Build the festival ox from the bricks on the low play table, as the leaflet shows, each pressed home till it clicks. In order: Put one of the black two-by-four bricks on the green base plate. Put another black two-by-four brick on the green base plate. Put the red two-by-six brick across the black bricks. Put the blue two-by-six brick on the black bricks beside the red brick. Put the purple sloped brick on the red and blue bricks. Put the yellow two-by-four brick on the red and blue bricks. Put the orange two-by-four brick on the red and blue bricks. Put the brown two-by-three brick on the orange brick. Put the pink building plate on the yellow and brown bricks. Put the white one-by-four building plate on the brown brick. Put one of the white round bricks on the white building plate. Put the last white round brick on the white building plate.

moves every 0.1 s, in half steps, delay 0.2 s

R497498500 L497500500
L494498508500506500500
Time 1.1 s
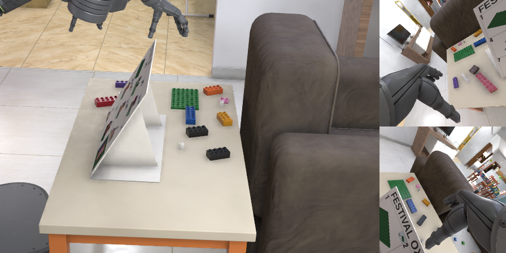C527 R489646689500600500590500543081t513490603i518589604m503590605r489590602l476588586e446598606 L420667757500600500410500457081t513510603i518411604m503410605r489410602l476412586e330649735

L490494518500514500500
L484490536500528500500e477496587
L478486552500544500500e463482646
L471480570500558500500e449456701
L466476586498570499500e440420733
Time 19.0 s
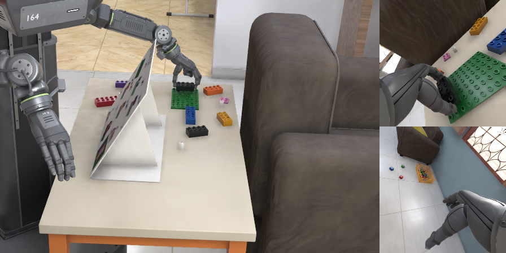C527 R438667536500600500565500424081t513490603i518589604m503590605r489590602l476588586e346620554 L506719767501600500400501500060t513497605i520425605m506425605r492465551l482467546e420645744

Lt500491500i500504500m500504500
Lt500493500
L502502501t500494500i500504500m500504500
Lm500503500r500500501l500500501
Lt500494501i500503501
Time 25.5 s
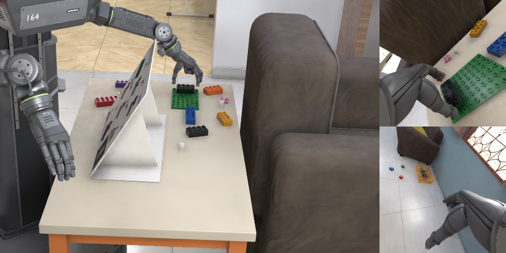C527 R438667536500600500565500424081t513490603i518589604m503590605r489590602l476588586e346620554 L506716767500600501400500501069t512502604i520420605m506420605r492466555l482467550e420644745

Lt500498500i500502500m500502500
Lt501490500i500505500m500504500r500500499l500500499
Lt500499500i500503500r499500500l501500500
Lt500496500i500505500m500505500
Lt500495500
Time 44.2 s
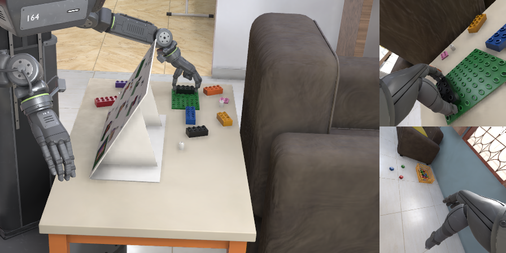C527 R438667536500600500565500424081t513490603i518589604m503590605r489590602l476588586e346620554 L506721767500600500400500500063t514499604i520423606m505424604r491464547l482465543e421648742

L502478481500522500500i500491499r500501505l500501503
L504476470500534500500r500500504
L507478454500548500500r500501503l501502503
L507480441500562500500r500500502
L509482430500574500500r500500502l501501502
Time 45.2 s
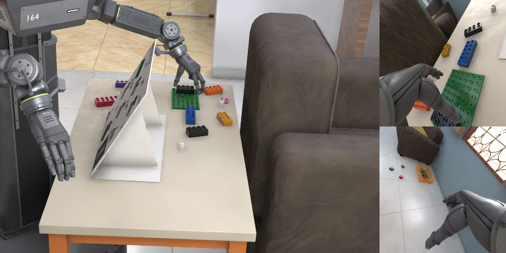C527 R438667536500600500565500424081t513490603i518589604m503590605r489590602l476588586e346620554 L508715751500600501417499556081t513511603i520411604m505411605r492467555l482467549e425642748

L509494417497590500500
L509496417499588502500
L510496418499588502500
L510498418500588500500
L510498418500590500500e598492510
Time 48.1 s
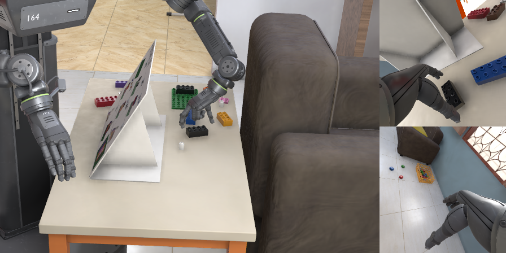C527 R438668536500600500565500424081t513490603i518589604m503590605r489590602l476588586e346620554 L515717691500600500594500533081t513510603i520412605m505411605r492467555l482467550e499629739

L500526500t500495500i500504500m500505500e506512484
L500514500500500500500t500495500i500503500m500505500
Lt500494500i500503500m500503500
Lt500484500i500509500m500508499r500499498l500499498
Lt501475498i499513500m500512499r500500497l501500498
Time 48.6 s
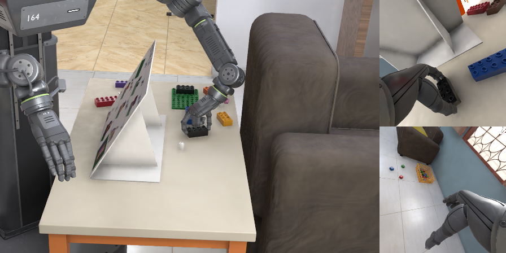C527 R438668536500600500565500424081t513490603i518589604m503590605r489590602l476588586e346620554 L515723691499600500594500534062t513498604i520424606m505423605r492467555l482467550e500632736

Lt501479499i499510500m500509499l501500498
Lt501483499r500500498l501500498
L499498502500498500500t500488500i500507500m500506500r500500498
L498488509500492500500t500490500i500506500m500505500r500500498l500500498
L497478513500484500500t500492500i500505500m500504500r500500498l500500498
L495470525500468500500r500499498
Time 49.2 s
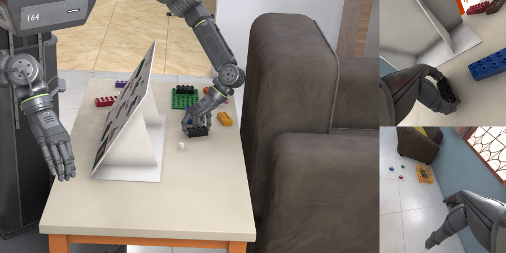C527 R438668536500600500565500424081t513490603i518589604m503590605r489590602l476588586e346620554 L516723691500600500594500534059t513496605i520425605m506425605r492466551l483467547e500632736

L492468535500454500500t501492500l500499499
L489470548500436500500t501493500i499504500m499503499
L489472558500424500500r500499499
L488474562500414500500t500493500i500503500m500502500r500499500e471422557
L488478565500410500500t500494500e432456571
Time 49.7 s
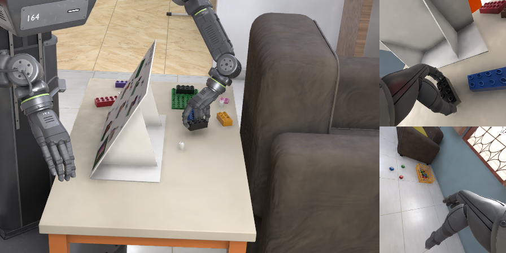C527 R438668536500600500565500424081t513490603i518589604m503590605r489590602l476588586e346620554 L515718696500600500584500555060t513497604i520425605m505425605r492466549l482466545e499622743

L487480569500408500500r500500501l500500501e379500584
L487480575501406498500t500495500e331534586
L489480579501406498500t500496500i500503500m500502500r500500502l500500501e309550571
L488484581501404498500l500500501e308554547
L488488578503404500500t500496501i500502500m500501500e322550524
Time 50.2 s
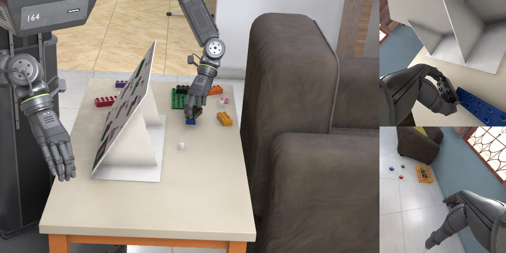C527 R438668536500600500565500424081t513490603i518589604m503590605r489590602l476588586e346620554 L513714707499600499537501593060t513498604i520425605m505424605r492465550l482466545e484616757

L486490574503404500500t500497501r500501502l501501502e334546506
L486492574501406498500e343544490
L486494571501406498500t501493500i499503500m500502500e353546475
L486494571500406500500t501488500i499505501m500505500r500500499l500499499e361552458
L486496571500406500500t501485499i499507500m500507499r500500498l500500498e369560442
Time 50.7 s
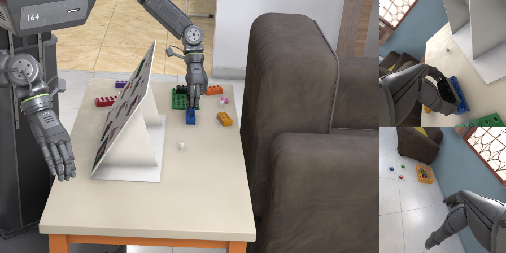C527 R438668536500600500565500424081t513490603i518589604m503590605r489590602l476588586e346620554 L511711723500600500473500596061t513498605i520425605m506424605r492466552l482467547e449625763

L487498569500406500500t500487500m500506499l500500498e386556437
L486502571501406498500t500489500i500507500r500500498l500500498e405542440
L485504568501406498500t500491500i500505500m500504500r500500498e422534444
L487506567501408498500t500493500i500504500m500503500e436536442
L489510561500414500500t500495500i500503500m500502500r499499499l500499499e450544438
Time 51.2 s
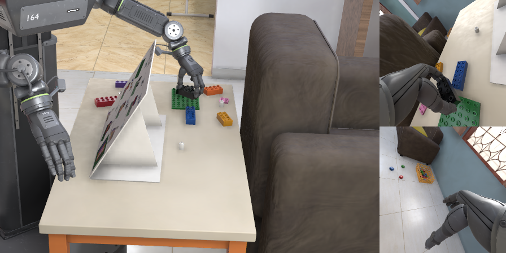C527 R438668536500600500565500424081t513490603i518589604m503590605r489590602l476588586e346620554 L508710737500600500420500560059t513497604i520425605m506425605r492466550l482467545e425635753

L491514555500424500500t500495500r499499500l500499500
L494518542502442501500t500496500i500502500m500501500r500499501l500500501
L496520527503460500500r500500502l500501502e490530465
L497516516503476500500t500496500r500500502
Lt500497501r500501502l501500502
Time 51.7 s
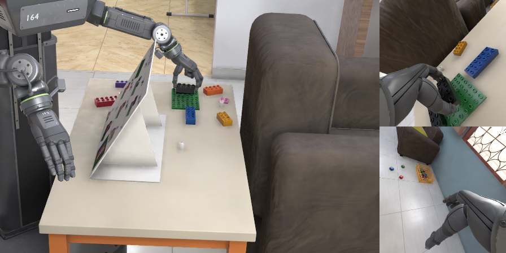C527 R438668536500600500565500424081t513490603i518589604m503590605r489590602l476588586e346620554 L506712749500600500400500508061t513498604i520425605m506425605r491465549l482466545e415643742

L500504503500496500500
Lr500500502
Lt501492500i500503501m500502500r500500501
Lt501488500i500506501m499505500r500500499l500500499
Lt501483499i499509500m499507499r500500498l500500498
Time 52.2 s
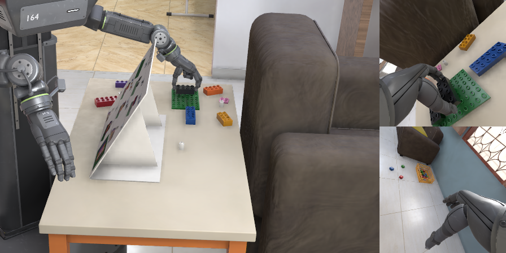C527 R438668536500600500565500424081t513490603i518589604m503590605r489590602l476588586e346620554 L506714751500600501400500498061t513498605i520425605m506424605r492466552l482466547e414645740

Lt501485499m500508499r500500498
L502500501t501486500i499508500r500500498l500500498
L502502501t500488500i500507500m500505500r500500498
Lt500491500i500505500m500504500r500500498l500500498
Lt500492500i500504500m500503500r500499498l500499499
Lt500493500m500503500r500499499
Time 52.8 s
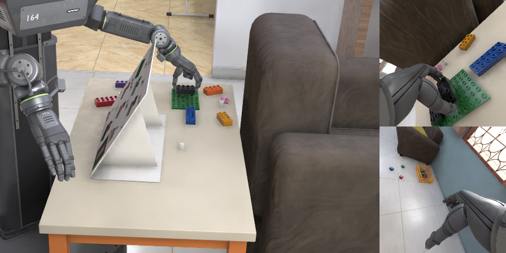C527 R438668536500600500565500424081t513490603i518589604m503590605r489590602l476588586e346620554 L506714751500600501400500498059t513497605i520425605m505425605r492466550l482466545e414645740

Lt500494500i500504500r500499500
Li500503500m500502500r500500501l500500501
Lt500494500r500500502
L500504500t500495501l500501502
L500516500r500500502
